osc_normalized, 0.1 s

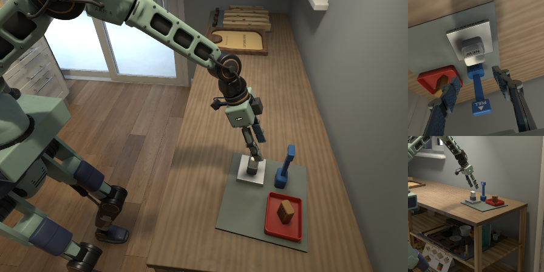R 726 151 151, 44 -4 -90, 9 100 0, 67. Camera 655 -371 707, -13 69 -71, 98 18 -1

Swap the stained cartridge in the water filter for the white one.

[0.088, -0.024, 0.084, 0.001, -0.025, -0.006, -0.01]
